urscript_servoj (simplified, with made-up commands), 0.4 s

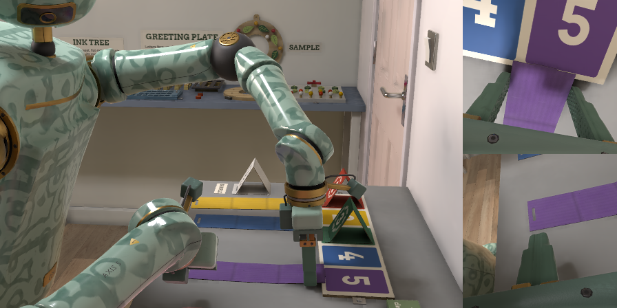R joints 58 58 -50 134 -104 62 -50, 423 -78 757, -2 82 -57, 100 2 -1, 0. L joints 126 5 -121 78 -94 74 47, 617 15 708, 8 0 -100, 0 -100 0, 68. Torso joints 100. Base. Camera 583 -962 1200, -10 95 -29, 99 10 0
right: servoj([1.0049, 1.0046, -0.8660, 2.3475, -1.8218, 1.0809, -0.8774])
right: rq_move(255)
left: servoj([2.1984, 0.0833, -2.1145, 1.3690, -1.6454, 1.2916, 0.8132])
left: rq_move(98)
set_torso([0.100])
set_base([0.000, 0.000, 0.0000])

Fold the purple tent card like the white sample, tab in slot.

right: servoj([1.0123, 0.8267, -0.9855, 2.2986, -2.0473, 1.0740, -0.7540])
left: servoj([2.2277, 0.1062, -2.1255, 1.4829, -1.7155, 1.2320, 0.9483])
left: rq_move(107)
set_base([0.000, 0.000, -0.0002])
